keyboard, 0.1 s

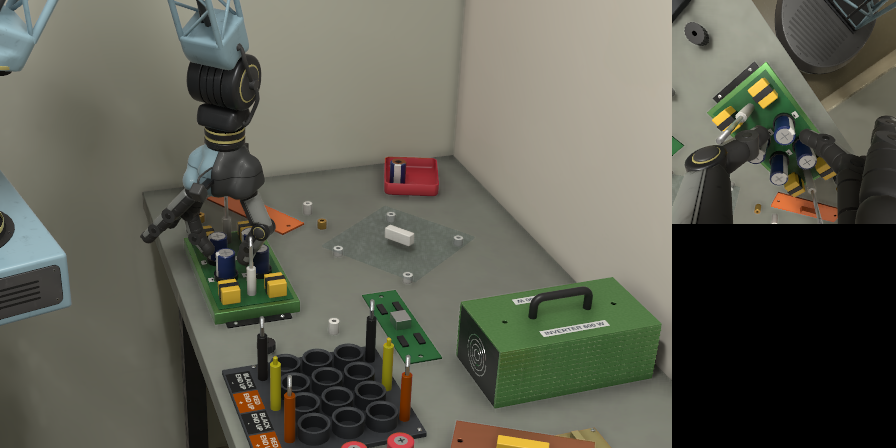R -153 845 1501, -2 100 1, -92 -2 39, 40, tips 0 -33 176, 30 118 163, 0 31 178, -30 114 165. Base. Camera 922, 1 47 88, 100 -2 0

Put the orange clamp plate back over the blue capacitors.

> a1 r1 w1 ring 0 1 -1
